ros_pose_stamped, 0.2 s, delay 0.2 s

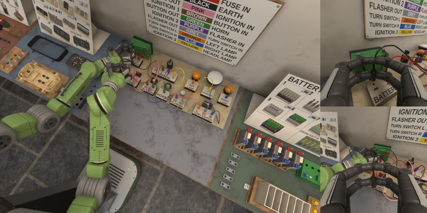R 605 1 185, 82 33 -47, 38 -93 0, 0, tips 19 -8 131, 18 5 132, -18 11 130, -18 -11 130. L 777 54 88, 88 -46 -11, -46 -89 0, 0, tips 18 7 131, 18 -4 131, -18 -11 130, -18 11 130. Base. Camera 329 -350 790, 29 16 -94, 46 -89 -1
right_pose: {position: {x: 0.6046, y: 0.0015, z: 0.1846}, orientation: {x: -0.842, y: -0.163, z: -0.505, w: 0.100}}
right_gripper: {position: 0.0000}
right_thumb: {thumb_x: 0.0189, thumb_y: -0.0076, thumb_z: 0.1311}
right_index: {index_x: 0.0184, index_y: 0.0046, index_z: 0.1316}
right_middle: {middle_x: -0.0184, middle_y: 0.0111, middle_z: 0.1300}
right_ring: {ring_x: -0.0184, ring_y: -0.0115, ring_z: 0.1300}
left_pose: {position: {x: 0.7771, y: 0.0536, z: 0.0884}, orientation: {x: 0.725, y: -0.178, z: 0.646, w: 0.159}}
left_gripper: {position: 0.0000}
left_thumb: {thumb_x: 0.0180, thumb_y: 0.0069, thumb_z: 0.1307}
left_index: {index_x: 0.0184, index_y: -0.0044, index_z: 0.1307}
left_middle: {middle_x: -0.0184, middle_y: -0.0110, middle_z: 0.1296}
left_ring: {ring_x: -0.0184, ring_y: 0.0112, ring_z: 0.1298}
base: {forward: 0.0000, left: 0.0000, turn_left: 0.000}

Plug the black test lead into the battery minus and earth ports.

right_pose: {position: {x: 0.6045, y: 0.0015, z: 0.1847}, orientation: {x: -0.842, y: -0.163, z: -0.505, w: 0.100}}
right_thumb: {thumb_x: 0.0188, thumb_y: 0.0096, thumb_z: 0.1177}
right_index: {index_x: 0.0184, index_y: -0.0224, index_z: 0.1087}
right_middle: {middle_x: -0.0184, middle_y: -0.0123, middle_z: 0.1134}
right_ring: {ring_x: -0.0184, ring_y: 0.0121, ring_z: 0.1135}
left_pose: {position: {x: 0.7769, y: 0.0517, z: 0.0860}, orientation: {x: 0.725, y: -0.178, z: 0.645, w: 0.160}}
left_thumb: {thumb_x: 0.0183, thumb_y: -0.0093, thumb_z: 0.1174}
left_index: {index_x: 0.0184, index_y: 0.0202, index_z: 0.1100}
left_middle: {middle_x: -0.0184, middle_y: 0.0127, middle_z: 0.1134}
left_ring: {ring_x: -0.0184, ring_y: -0.0129, ring_z: 0.1124}
base: {forward: 0.0000, left: 0.0001, turn_left: 0.000}
